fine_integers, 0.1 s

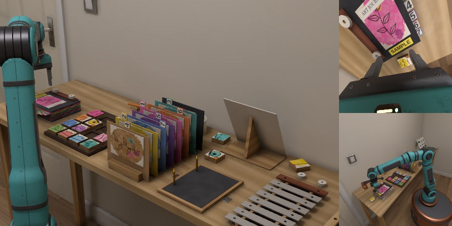R 592 454 95, 2 -1 -100, -85 52 -2, 74. Camera -798 -1003 817, 79 47 -40, 51 -86 0
59211,45450,9528,-15330,27282,-309,7386

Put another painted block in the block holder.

60601,50851,7142,-17465,26077,-29,7386
